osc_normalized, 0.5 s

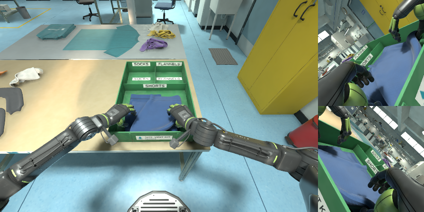R 463 -69 894, 40 10 -91, 79 46 40, 46, tips 15 17 124, 21 77 125, 4 77 125, -13 78 121, -28 80 109. L 464 141 891, 32 -22 -92, -76 52 -39, 45, tips 15 -17 124, 21 -77 125, 4 -77 125, -13 -77 122, -28 -80 109. Base. Head 0 50. Camera 99 1 1423, 64 0 -77, 0 -100 0

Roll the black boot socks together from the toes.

[-0.056, -0.045, 0.099, 0.000, 0.000, 0.000, -0.16, 0.000, -0.018, 0.000, 0.000, 0.017, 0.000, 0.000, 0.017, 0.000, 0.000, 0.017, 0.000, 0.000, 0.017, 0.000, -0.055, 0.040, 0.098, 0.000, 0.000, 0.000, -0.14, -0.001, 0.016, 0.000, 0.000, -0.018, 0.000, 0.000, -0.011, 0.000, 0.000, -0.017, 0.000, -0.002, -0.012, 0.000, 0.000, 0.000, 0.000, 0.000, 0.000]
